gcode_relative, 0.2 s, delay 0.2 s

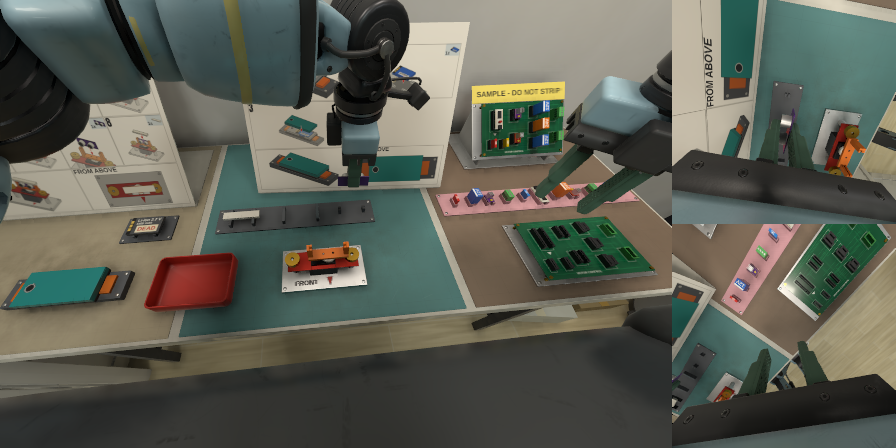R 380 -323 179, 0 0 -100, -63 -78 0, 38. L 514 -70 105, -1 0 -100, -100 9 1, 13. Base. Camera 212 -7 406, 56 -6 -83, -10 -99 0

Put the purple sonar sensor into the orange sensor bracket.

T2 G91 G1 X-17.2 Y6.8 Z1.2 A0.0 B-0.1 C-21.9 S0.5
